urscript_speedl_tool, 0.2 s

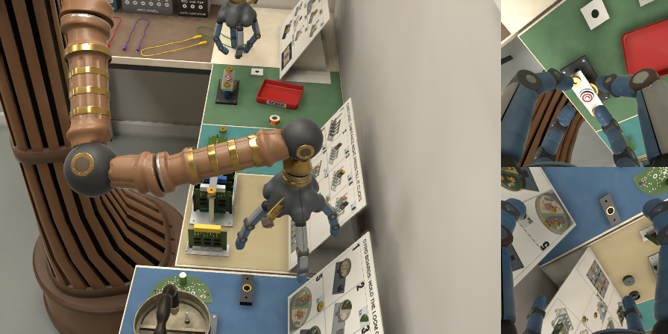R 129 960 832, 0 100 0, -21 0 98, 195, tips 0 -110 179, 109 0 179, 0 109 179, -109 0 179. L -4 1018 1733, 0 100 -1, 98 0 19, 50, tips 0 35 179, 35 0 179, 0 -35 179, -35 0 178. Base. Camera 1973, 3 67 74, 100 -5 0

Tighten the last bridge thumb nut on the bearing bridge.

speedl(in_tool([0.000, 0.000, 0.000, 0.00, 0.00, 0.00]), a=5) # right
rq_move(0) # right
set_thumb([0.000, 0.000, 0.000]) # right
set_index([0.000, 0.000, 0.000]) # right
set_middle([0.000, 0.000, 0.000]) # right
set_ring([0.000, 0.000, 0.000]) # right
speedl(in_tool([-0.010, 0.043, -0.087, 0.00, 0.00, 0.00]), a=5) # left
rq_move(189) # left
set_thumb([0.000, 0.000, 0.000]) # left
set_index([0.000, 0.000, 0.000]) # left
set_middle([0.000, 0.000, 0.000]) # left
set_ring([0.000, 0.000, 0.000]) # left
set_base([0.000, 0.000, 0.00])
